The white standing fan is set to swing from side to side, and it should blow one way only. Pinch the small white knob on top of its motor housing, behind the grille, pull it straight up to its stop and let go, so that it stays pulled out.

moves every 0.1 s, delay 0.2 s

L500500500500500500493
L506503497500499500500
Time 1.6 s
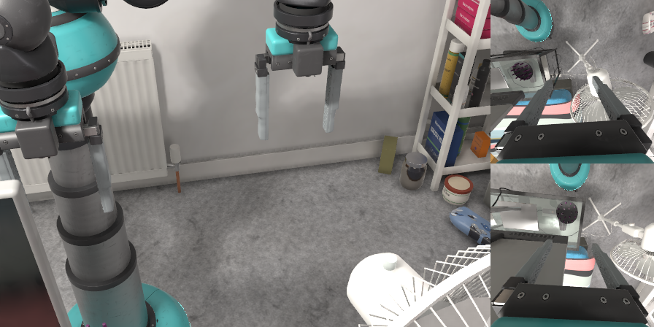C539 R448609363500600500598499519080e382564372 L516608401500600500598500519080e529551467

L515509491500497500481
L526515485500495500500
L535520481500493500482
L538525479500491500500
L538527479500491500488
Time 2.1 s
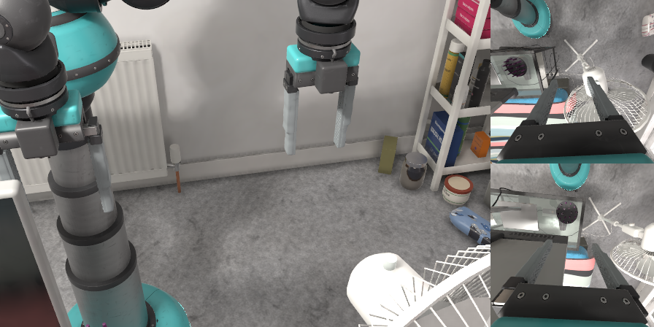C539 R448609363500600500598499519080e382564372 L524613396500600500597500525055e529550464

L537529480499492499500
L536531480499492499500
L532533483499492500500
L526535486499492500500
L517532490499493499500
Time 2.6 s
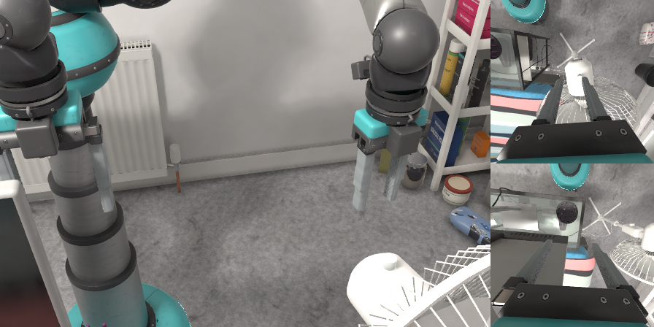C539 R448609363500600500598499519080e382564372 L544629385500600501592500540039e528549449

L509525495499495499500
L503515498
L501506499
hold
hold
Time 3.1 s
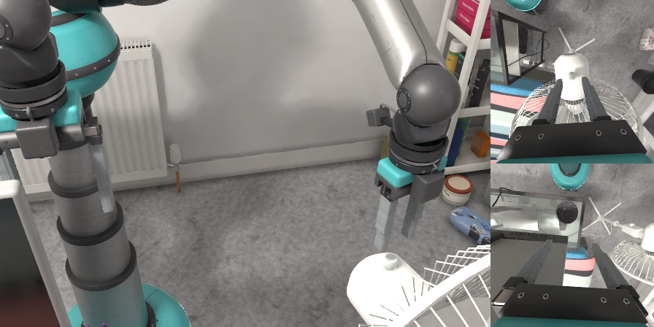C539 R448609363500600500598499519080e382564372 L551642381500600500588500547039e527555439

L499501500
L499507499
L500514498
L500517498
L500517499
L500514500
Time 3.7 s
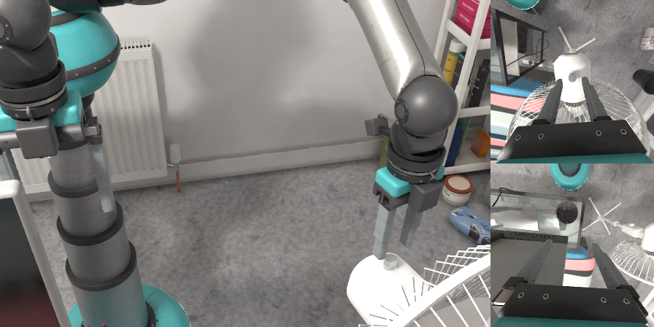C539 R448609363500600500598499519080e382564372 L551646381500600500588500547039e527557437

L500510500
hold
hold
L500500499
L500500500500499500462
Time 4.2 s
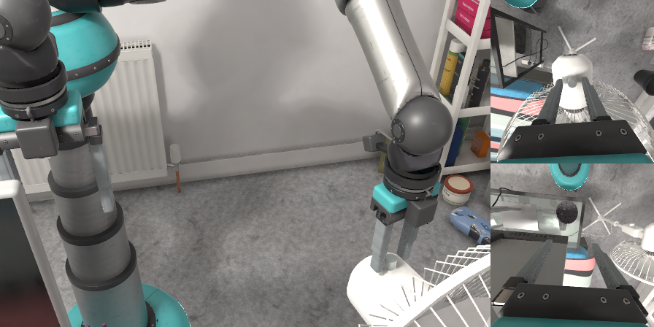C539 R448609363500600500598499519080e382564372 L551652380500600500588500547039e527560435

L500500500
hold
hold
hold
hold
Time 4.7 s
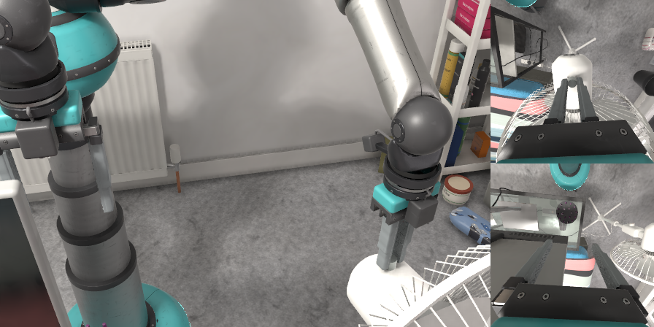C539 R448609363500600500598499519080e382564372 L551652380500600500588500548017e527560435

L500498500
L500495500
L500493500
L500493500
L500495500
hold
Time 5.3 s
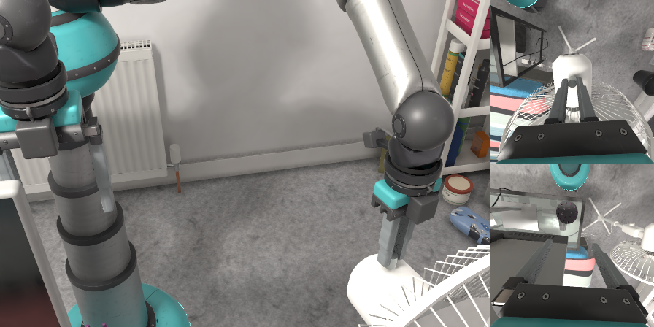C539 R448609363500600500598499519080e382564372 L551650380500600500588500548016e527559436

hold
L499497499500501500516
hold
hold
L500500501
L501499501501500500516
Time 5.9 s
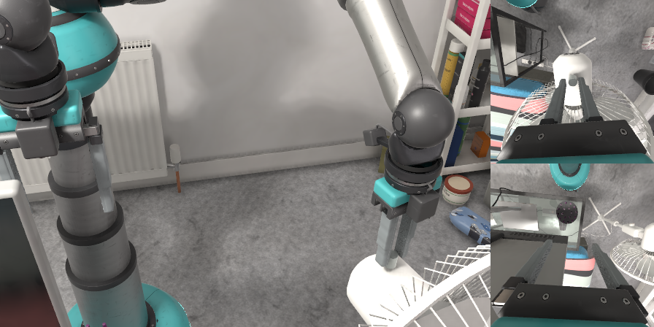C539 R448609363500600500598499519080e382564372 L550649380500600499588500548029e527558436

L500491501
L499481501500500500525
L497469504
L495460509500500500523
L492458514
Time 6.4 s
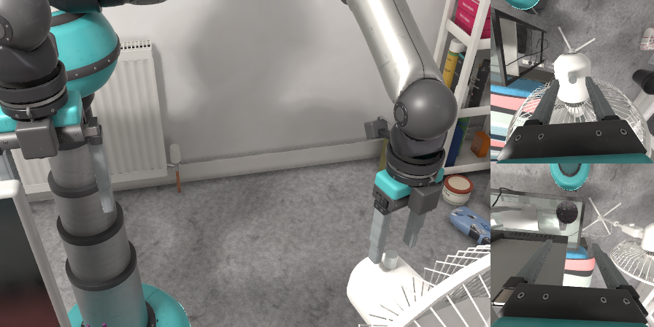C539 R448609363500600500598499519080e382564372 L550643381500600500588500547062e527555439

L491463516
L494478511
L498493504
hold
hold
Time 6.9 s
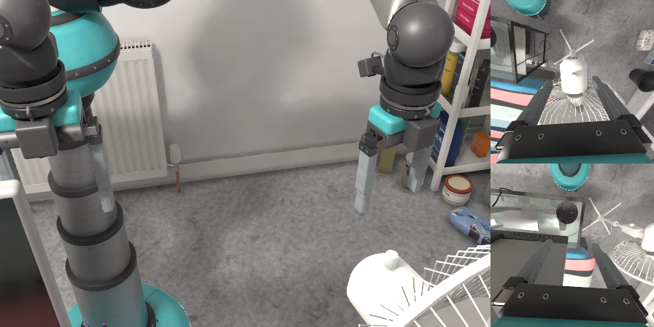C539 R447609364501600500598499519080e382564372 L547625387501600499588500547080e529550450

hold
hold
hold
hold
hold
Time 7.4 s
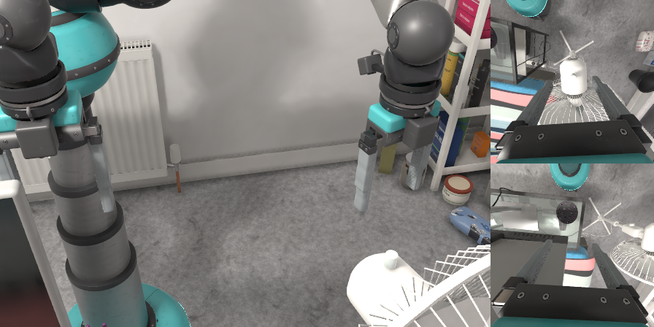C539 R448609363500600500598499519080e382564372 L547625387500600500588500548080e529550450

hold
hold
hold
hold
hold
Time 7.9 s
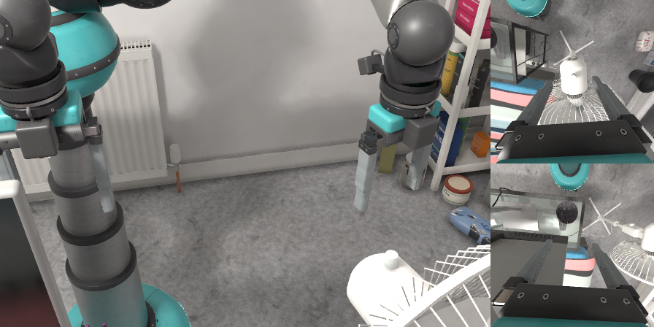C539 R448609363500600500598499519080e382564372 L547625387500600500588500548080e529550450

done
